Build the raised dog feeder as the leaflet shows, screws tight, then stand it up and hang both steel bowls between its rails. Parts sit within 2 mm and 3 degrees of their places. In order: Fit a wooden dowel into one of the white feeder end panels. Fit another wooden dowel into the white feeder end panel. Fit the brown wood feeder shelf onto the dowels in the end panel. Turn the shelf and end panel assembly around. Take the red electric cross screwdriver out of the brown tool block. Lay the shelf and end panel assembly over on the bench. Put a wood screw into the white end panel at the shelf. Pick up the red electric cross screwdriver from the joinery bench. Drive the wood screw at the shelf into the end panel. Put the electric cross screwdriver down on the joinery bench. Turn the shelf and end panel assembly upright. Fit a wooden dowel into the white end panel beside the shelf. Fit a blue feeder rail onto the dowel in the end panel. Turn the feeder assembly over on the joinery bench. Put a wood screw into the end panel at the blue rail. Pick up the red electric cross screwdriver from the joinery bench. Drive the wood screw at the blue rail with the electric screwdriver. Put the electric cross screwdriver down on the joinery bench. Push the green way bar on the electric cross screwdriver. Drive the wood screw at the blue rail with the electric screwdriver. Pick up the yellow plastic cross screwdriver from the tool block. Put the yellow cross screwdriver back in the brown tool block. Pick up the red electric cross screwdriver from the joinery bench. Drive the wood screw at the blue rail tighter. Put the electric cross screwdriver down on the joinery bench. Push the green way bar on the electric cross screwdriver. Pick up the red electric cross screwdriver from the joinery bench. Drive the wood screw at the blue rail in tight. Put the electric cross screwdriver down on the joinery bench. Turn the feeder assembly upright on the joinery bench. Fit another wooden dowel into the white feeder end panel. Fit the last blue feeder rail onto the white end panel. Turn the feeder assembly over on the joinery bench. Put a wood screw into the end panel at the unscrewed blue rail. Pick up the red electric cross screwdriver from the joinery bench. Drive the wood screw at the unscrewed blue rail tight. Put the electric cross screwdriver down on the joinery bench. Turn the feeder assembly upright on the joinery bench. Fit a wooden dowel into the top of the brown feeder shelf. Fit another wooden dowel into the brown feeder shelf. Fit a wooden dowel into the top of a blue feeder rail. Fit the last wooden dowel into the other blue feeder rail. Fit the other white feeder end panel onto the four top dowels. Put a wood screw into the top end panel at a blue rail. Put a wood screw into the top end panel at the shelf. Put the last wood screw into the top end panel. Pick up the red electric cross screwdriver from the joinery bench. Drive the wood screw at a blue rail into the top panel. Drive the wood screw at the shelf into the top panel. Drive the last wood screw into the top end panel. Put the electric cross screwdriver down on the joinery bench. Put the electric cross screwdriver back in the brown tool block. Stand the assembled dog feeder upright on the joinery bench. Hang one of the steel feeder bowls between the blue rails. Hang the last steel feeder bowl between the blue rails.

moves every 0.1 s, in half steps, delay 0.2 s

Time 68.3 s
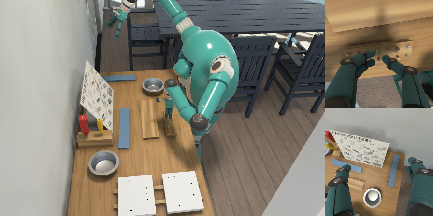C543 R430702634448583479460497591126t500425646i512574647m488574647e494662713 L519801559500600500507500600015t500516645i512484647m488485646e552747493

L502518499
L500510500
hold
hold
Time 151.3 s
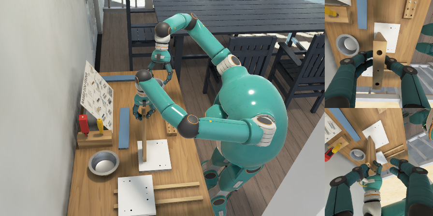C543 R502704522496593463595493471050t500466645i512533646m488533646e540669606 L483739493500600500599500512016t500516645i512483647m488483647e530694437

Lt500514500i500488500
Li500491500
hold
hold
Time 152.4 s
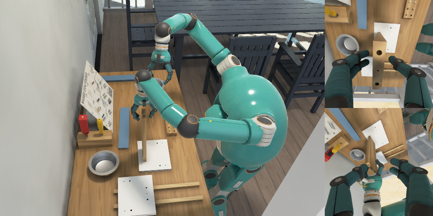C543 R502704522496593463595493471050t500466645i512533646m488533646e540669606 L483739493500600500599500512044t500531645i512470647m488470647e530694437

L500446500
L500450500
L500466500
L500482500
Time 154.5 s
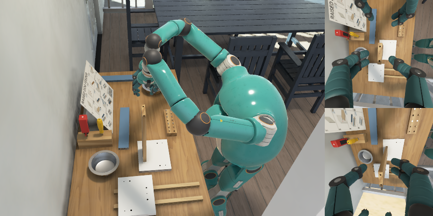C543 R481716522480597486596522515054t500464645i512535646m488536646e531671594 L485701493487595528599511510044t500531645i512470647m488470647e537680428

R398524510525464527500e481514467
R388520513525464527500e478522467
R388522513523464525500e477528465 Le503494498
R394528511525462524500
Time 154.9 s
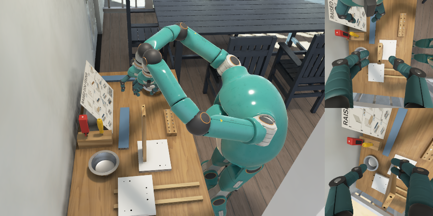C543 R459722524461592497579535550054t500464645i512535646m488536646e525676585 L485701493487595528599511510044t500531645i512470647m488470647e537680428

R417538502526462525500
R437558492527460527500
R451570484527460527500
R460576480529458526500
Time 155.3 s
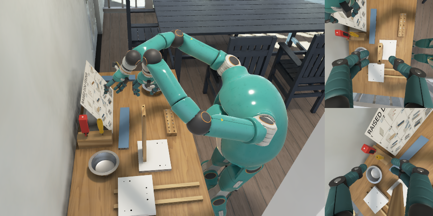C543 R440728526448585501559535573054t500464645i512535646m488536646e521681580 L485701493487595528599511510044t500531645i512470647m488470647e537679428

R465578479529458526500
R463578480529458526500
R463576480528460524500
R465572483527462523500
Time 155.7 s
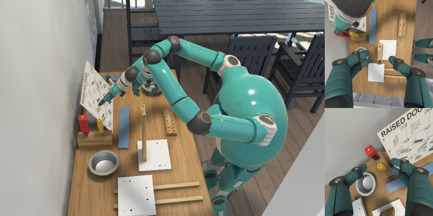C543 R430744522432574500527525593054t500464645i512535646m488536646e518689578 L485701493487595528599511510044t500531645i512470647m488470647e537680428

R471562484523466521500
R479548488519474516500e493528488
R486532491513482511500e495518489
R491520494508490507500e498512494
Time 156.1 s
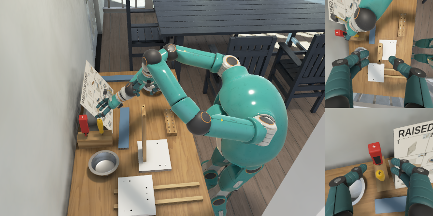C543 R422759518422562493496507600054t500464645i512535646m488536646e515699575 L485701493487595528599511510044t500531645i512470647m488470647e537680428

R496512498
R498502501501498502500
hold
hold
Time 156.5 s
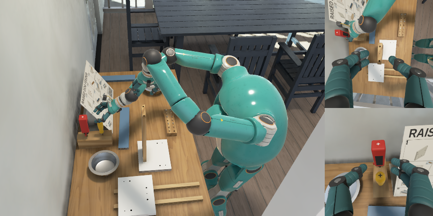C543 R420764516419558489487500599054t500464645i512535646m488536646e515702573 L485701493487595528599511510044t500531645i512470647m488470647e537680428

hold
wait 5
R499498498
hold
hold
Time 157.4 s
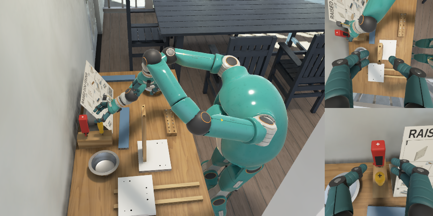C543 R420764516419558489486500599054t500464645i512535646m488536646e515702574 L485701493487595528599511510044t500531645i512470647m488470647e537680428

hold
R492506499
R482514499
R466526495
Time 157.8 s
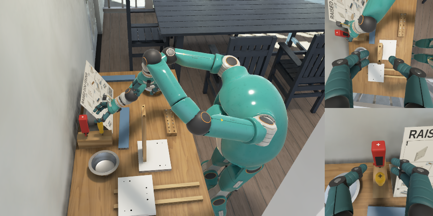C543 R419764516419558489487500599054t500464645i512535646m488536646e515702573 L485701493487595528599511510044t500531645i512470647m488470647e537680428

R452534493
R448538493
R451534494
R462526496
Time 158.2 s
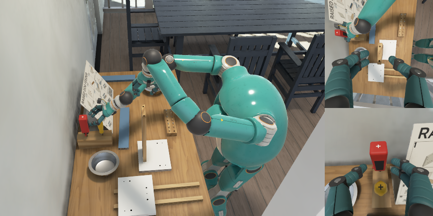C543 R411770515420558489487500599054t500464645i512535646m488536646e514709567 L485701493487595528599511510044t500531645i512470647m488470647e537680428

R470520497
R480512497
R489510498
hold
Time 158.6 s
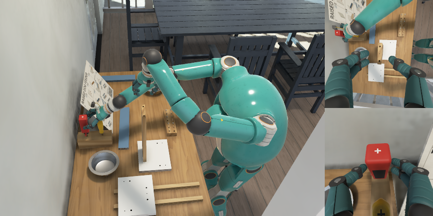C543 R404775514420558489486500599054t500464645i512535646m488536646e515720555 L485701493487595528599511510044t500531645i512470647m488470647e537680428

hold
hold
Rt500504500i500495500m500495500
hold
Rt500504500i500495500m500495500
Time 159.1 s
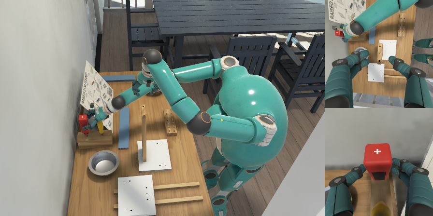C543 R403776514419558489487500599054t500464645i512535646m488536646e516723551 L485701493487595528599511510044t500531645i512470647m488470647e537680428

Rt500504500i500495500m500495500
Rt500504500i500495500m500495500
Rt500504500i500495500m500495500
Rt500504500i500500501m500495500
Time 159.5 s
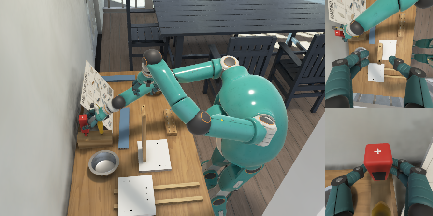C543 R403776514419558489487500599045t500468645i512530646m488530647e516724551 L485701493487595528599511510044t500531645i512470647m488470647e537680428

Rt500501500i500499500m500499500
Rt500515496i500488497m500489497
Rt500529488i500476492m500477492
Rt500538481i500469488m500469488
Rm500470488
Rt500537481i500469487m500468487
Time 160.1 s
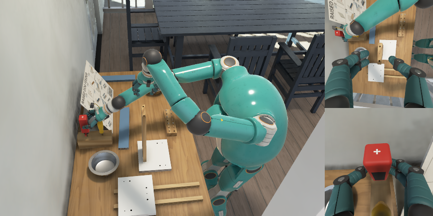C543 R403776514419558489487500599036t500473645i512526646m488526646e516724551 L485701493487595528599511510044t500531645i512470647m488470647e537680428

hold
Rt500536482
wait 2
R500494500
R500486500
R500472500
R500460500
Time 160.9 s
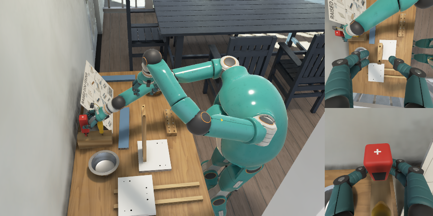C543 R403776514419558489487500599035t500474644i512526646m488526646e515723551 L485701493487595528599511510044t500531645i512470647m488470647e537680428

R500446500
R502440499
R500434500
R502440499
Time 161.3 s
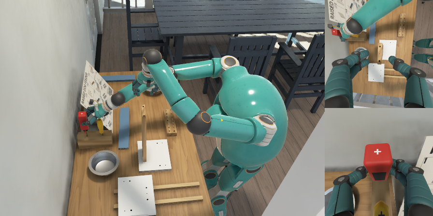C543 R403768514419558489486500599035t500474644i512526646m488526646e515718554 L485701493487595528599511510044t500531645i512470647m488470647e537680428

R501452502
R501470502
R501486502
hold
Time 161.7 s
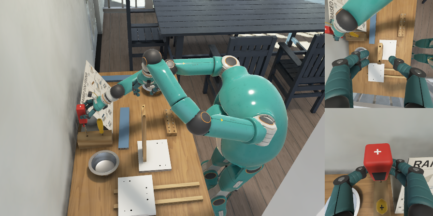C543 R403756514419558489486500599035t500474644i512526646m488526646e514710557 L485701493487595528599511510044t500531645i512470647m488470647e537680428

hold
hold
R506482495504496499500
R516460488512490499500
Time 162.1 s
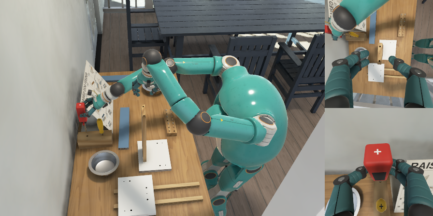C543 R403754514419558489487500599035t500474644i512526646m488526646e514709557 L485701493487595528599511510044t500531645i512470647m488470647e537680428

R527428480522480499500
R537410476529472496500
R545402477534468495500
R553416484536468491500
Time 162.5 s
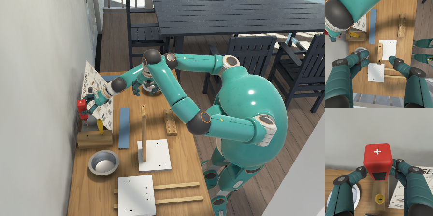C543 R407743511421560488476488596035t500474644i512526646m488526646e515702560 L485701493487595528599511510044t500531645i512470647m488470647e537680428

R559460509537470486500
R565508534535472480500 L500500500
R569546556533474474500
R571562567531476472500
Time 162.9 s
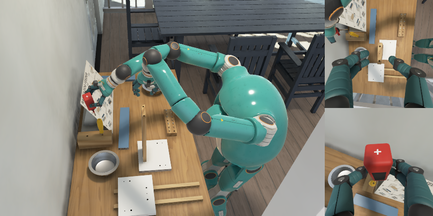C543 R419731510429569487453467582035t500474644i512526646m488526646e517689565 L485701493487595528599511510044t500531645i512470647m488470647e537680428

R574570570533476471500e510492557
R575572569533478471500e511494549
R577570568534478472500e509498543
R579568566534480472500e509500536
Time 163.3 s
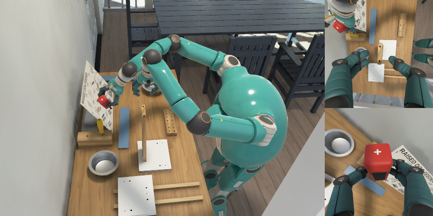C543 R435744524446584494432461562035t500474644i512526646m488526646e519686578 L485701493487595528599511510044t500531645i512470647m488470647e537680428

R580566565535482474500e509500528
R579564564537482476500e507500522
R578570562538482474500e502504513
R573576558537482473500
